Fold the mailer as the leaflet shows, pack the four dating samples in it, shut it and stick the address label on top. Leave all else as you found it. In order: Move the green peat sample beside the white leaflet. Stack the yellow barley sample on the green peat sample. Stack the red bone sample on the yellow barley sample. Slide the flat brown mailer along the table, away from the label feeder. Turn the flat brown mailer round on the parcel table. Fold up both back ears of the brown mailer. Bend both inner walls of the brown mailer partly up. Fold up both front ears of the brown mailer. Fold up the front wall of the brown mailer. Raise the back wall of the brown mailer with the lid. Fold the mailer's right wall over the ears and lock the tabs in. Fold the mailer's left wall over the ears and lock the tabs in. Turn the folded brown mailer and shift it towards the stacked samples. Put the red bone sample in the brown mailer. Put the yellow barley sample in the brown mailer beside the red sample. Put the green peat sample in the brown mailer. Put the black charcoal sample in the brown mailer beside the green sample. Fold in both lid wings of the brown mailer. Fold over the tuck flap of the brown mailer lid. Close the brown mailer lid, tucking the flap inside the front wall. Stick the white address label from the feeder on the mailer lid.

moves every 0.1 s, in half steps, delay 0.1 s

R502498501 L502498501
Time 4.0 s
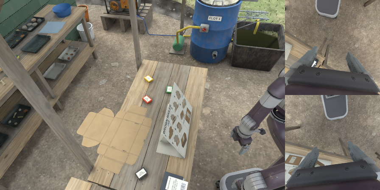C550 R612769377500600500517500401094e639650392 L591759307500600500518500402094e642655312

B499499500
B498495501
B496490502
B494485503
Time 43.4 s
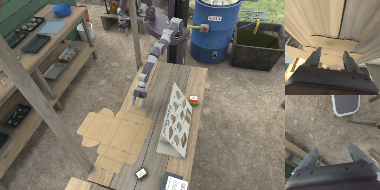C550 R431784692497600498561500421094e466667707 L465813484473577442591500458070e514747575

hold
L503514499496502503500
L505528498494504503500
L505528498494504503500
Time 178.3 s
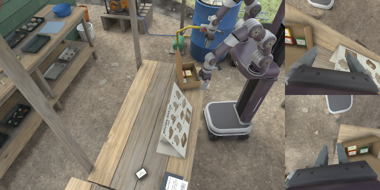C550 R617772608489599499501499400030e667662611 L585772497489599500501500400094e644672508

B510527497
B512533497
B514538496
B516543495
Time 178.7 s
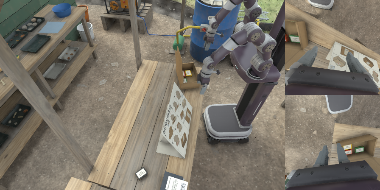C550 R613772597489599500500500400030e663662600 L580772487489599500500500400094e639672498

B518548494
B519553495
B521557494
B522559494
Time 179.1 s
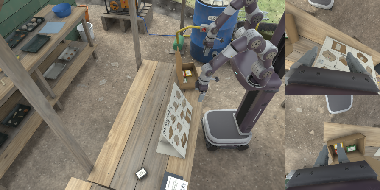C550 R607772578489599499498499400030e656663580 L573771469488599500499500400094e630672478

B523562493
R511498506500500500500 B524565492
B525566492
B525567493
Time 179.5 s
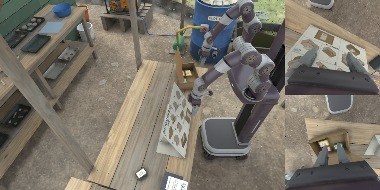C550 R595772552490599500496500400030e647662554 L559772443489599501497500400094e619671453

B525567493
B526569493
B526568492
B525568492
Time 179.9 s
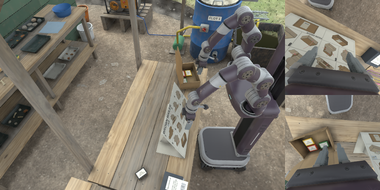C550 R584772525490599501494500400030e635663525 L545772417489599501494500400094e605672425

B524566493
B524564493
B523560493
B522558494
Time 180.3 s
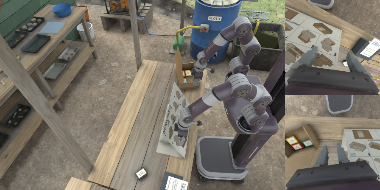C550 R573772498490599501492500400030e624662498 L532772391489599501492500400094e592672398

B520554494
B518549494
B517546495
B515541496
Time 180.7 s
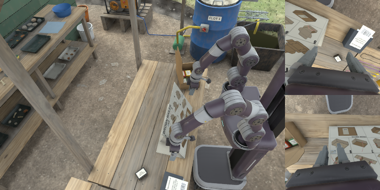C550 R563772477490599501490500401030e613662476 L519772371489599501490500400094e580672376

B513536496
L501498503 B511529497
B509524498
B506518498
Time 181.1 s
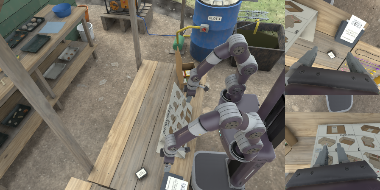C550 R556772463490599501489500401030e607663461 L511772357489599502489500401094e572672362

B504512498
B502506499
hold
hold
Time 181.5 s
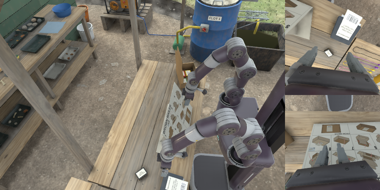C550 R553772457490599501489500401030e605662456 L508772352489599502489500401094e569671357

hold
hold
hold
hold
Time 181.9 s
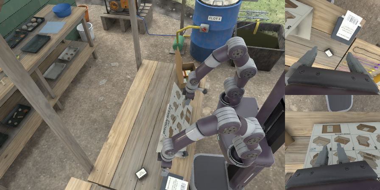C550 R553772458490599501488500401030e605662456 L508772352489599501489500401094e570671357

hold
L481520506500520500500
L454542509502542501500
L434558512502550501500
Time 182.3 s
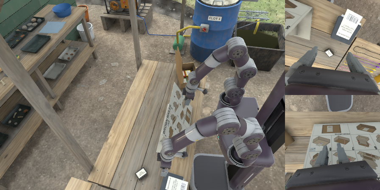C550 R554772458490599501488500401030e605662456 L507774353489599502483500401094e567673357

L426568514501550503500
L422574514502550505500
L422572514503550506500
L427564512503550506500
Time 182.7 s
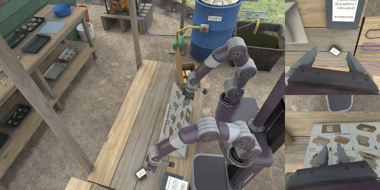C550 R553772458490599501488500401030e605662456 L491788355491599507448501414094e551687356

L439556512502548508500
L454544509502538508500
L467530507502528505500
L484514505502516505500
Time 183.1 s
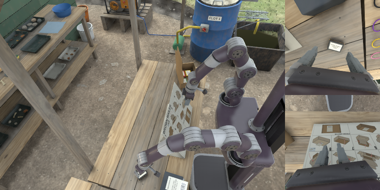C550 R553772458490599501488500401030e605662456 L477800357491599513423501436094e540703355

L495504504
hold
hold
hold
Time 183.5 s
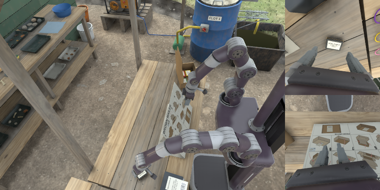C550 R553772458490599501488500401030e605662456 L475803358490598514419500442094e538706355

hold
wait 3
Re505514498 L501522503
L496548503498502499500
L493564505
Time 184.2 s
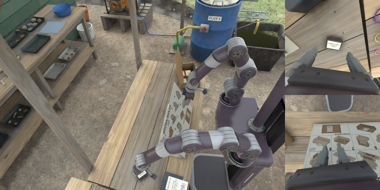C550 R553772458490599501488500401030e606663455 L475804358489598514419500442094e538708355

L492564507
L496558507
L499542506
L502520505
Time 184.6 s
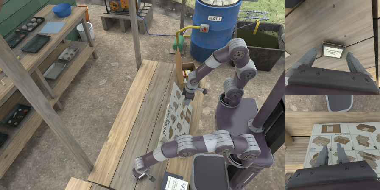C550 R553772458490599501488500401030e607664455 L473818359491599514418500443094e534720355

hold
hold
L502498501500500500471
hold
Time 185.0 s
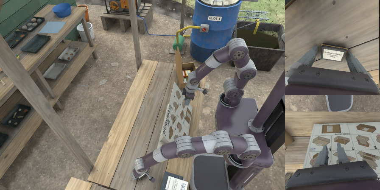C550 R553772458490599501488500401030e607664455 L473821359490599514418500443094e534722356

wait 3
L504498502500500500492
hold
hold
L513462498
